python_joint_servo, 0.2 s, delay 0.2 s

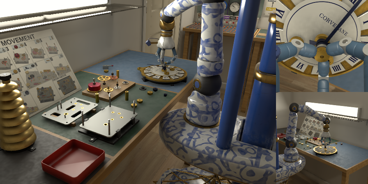R joints 34 -1 -3 118 -1 63 49, 329 -204 852, -1 -1 -100, 8 -100 1, 17, tips 0 -17 132, 16 6 132, -12 10 132. Torso joints 320. Base. Camera -139 982 1269, 42 -81 -41, -88 -47 2
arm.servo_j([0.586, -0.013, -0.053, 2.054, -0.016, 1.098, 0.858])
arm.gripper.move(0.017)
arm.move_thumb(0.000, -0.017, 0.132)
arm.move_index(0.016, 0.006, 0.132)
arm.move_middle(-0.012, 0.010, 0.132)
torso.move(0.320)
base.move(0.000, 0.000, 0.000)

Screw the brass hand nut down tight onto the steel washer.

arm.servo_j([0.587, -0.013, -0.054, 2.054, -0.014, 1.097, 0.860])
arm.gripper.move(0.034)
arm.move_thumb(0.000, -0.028, 0.132)
arm.move_index(0.024, 0.012, 0.132)
arm.move_middle(-0.023, 0.014, 0.132)
